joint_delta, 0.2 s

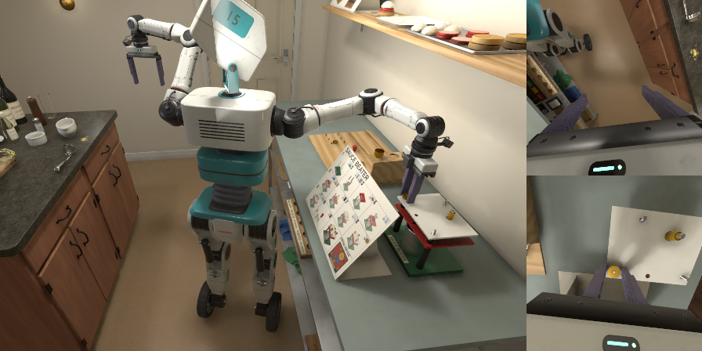R joints 109 59 68 93 80 95 -81, -77 -662 185, 0 0 -100, -96 -28 0, 37. L joints 138 -9 93 86 43 97 101, 329 502 383, 0 0 -100, 0 100 0, 128. Torso joints 397. Base. Camera -992 -357 835, 81 18 -56, 21 -98 -1

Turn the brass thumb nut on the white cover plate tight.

R499500501500500500496463 B500500500
